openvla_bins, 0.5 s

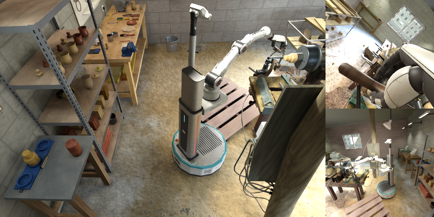R 1184 -605 2032, 39 68 62, 92 -34 -21, 26, tips 21 38 177, 30 86 178, 6 85 177, -18 81 172, -39 84 155. Base. Camera 1387, -5 -69 -72

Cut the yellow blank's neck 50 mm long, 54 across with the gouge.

128 128 128 128 128 128 21 128 128 128 128 128 128 128 128 128 128 128 128 128 128 128 128 128 128
